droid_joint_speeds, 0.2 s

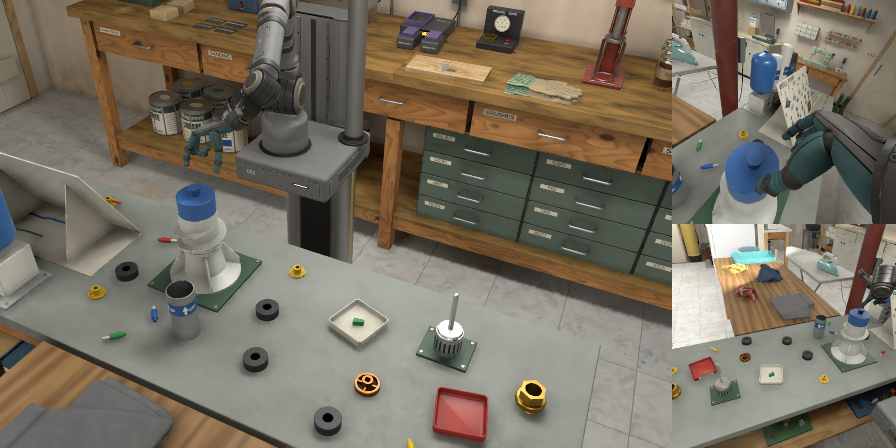R joints -11 -1 11 118 -52 62 144, 467 24 296, 49 3 -87, 6 -100 0, 43, tips 13 0 105, 13 75 106, 5 37 62. Torso joints 576. Base. Camera 1407 797 1014, -73 -34 -60, -44 90 2

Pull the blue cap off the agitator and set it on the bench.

[0.02, 0.34, -0.03, -0.08, -0.20, -0.16, 0.23, 0.61, 0.000, 0.020, 0.000, 0.000, -0.014, -0.002, 0.000, 0.000, 0.000, 0.000, 0.000, 0.000, 0.00]
